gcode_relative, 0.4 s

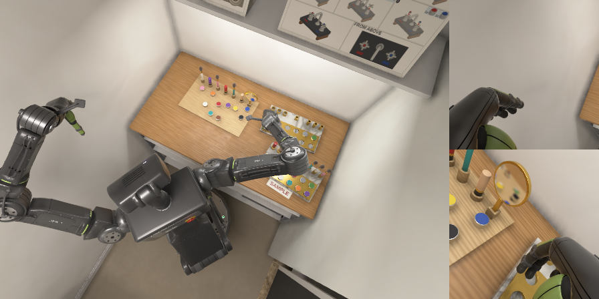R 220 -611 80, -5 4 -100, 75 -66 -6, 41, tips 15 19 124, 24 75 126, 7 75 125, -10 40 66, -22 39 60. L 400 129 535, 0 0 -100, -100 0 0, 96, tips 15 12 123, 21 -106 124, 4 -106 125, -13 -107 122, -28 -104 102. Base. Camera -180 -152 1304, 28 -15 -95, -48 -88 0

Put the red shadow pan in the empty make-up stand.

T1 G91 G1 X78.0 Y56.3 Z-5.4 A-1.2 B-1.3 C2.8 S41.2
T2 G91 G1 X0.2 Y-0.4 Z0.0
